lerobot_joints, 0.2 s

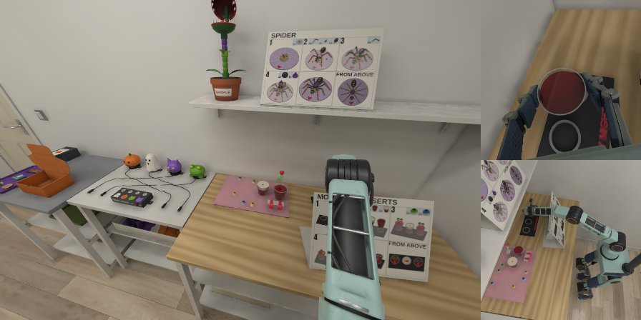R joints 14 62 -15 61 -40 35 -99, 697 -428 108, 23 -68 -70, -94 -33 1, 73. Torso joints 357. Base. Head 5 31. Camera 10 142 697, 85 7 -52, 9 -100 0
{"j1.pos": 14.0, "j2.pos": 61.7, "j3.pos": -15.3, "j4.pos": 60.8, "j5.pos": -40.0, "j6.pos": 35.2, "j7.pos": -98.6, "grip.pos": 53, "t1.pos": 357.1, "forward.pos": 0.0, "left.pos": 0.0, "turn_left.pos": 0.0, "pan.pos": 4.9, "tilt.pos": 31.1}

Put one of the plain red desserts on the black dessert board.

{"j1.pos": 16.2, "j2.pos": 62.2, "j3.pos": -15.2, "j4.pos": 60.7, "j5.pos": -40.3, "j6.pos": 33.4, "j7.pos": -99.6, "grip.pos": 47, "t1.pos": 357.1, "forward.pos": 0.0, "left.pos": -0.1, "turn_left.pos": 0.0, "pan.pos": 4.9, "tilt.pos": 31.0}
